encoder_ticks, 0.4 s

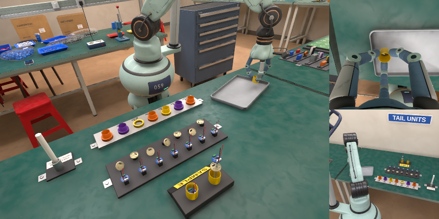R joints -35 33 95 -8 43 147, 414 304 48, 1 0 -100, -29 -96 -1, 25, tips 0 -19 147, 18 10 146, -19 11 146. Torso joints 227. Base. Camera 853 -441 439, -72 40 -57, 54 84 -9
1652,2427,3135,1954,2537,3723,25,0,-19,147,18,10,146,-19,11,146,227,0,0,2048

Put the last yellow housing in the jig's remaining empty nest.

1719,2343,3242,1964,2507,3670,11,0,-16,145,16,9,145,-16,9,145,227,0,0,2048
